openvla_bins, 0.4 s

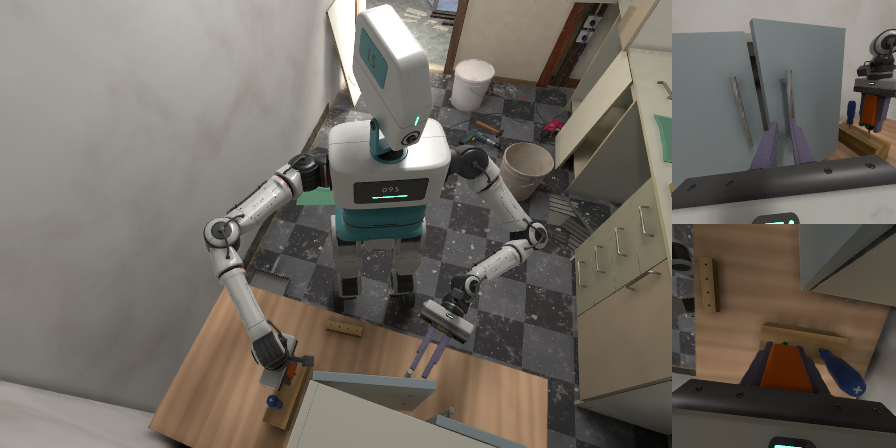R -134 428 1005, 8 56 83, -30 80 -51, 42. L 210 364 871, -57 75 -34, -82 -47 33, 21. Base. Camera 1187, -6 -56 -83

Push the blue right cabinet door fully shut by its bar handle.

128 134 137 128 128 128 63 117 116 123 134 134 117 42 128 128 128
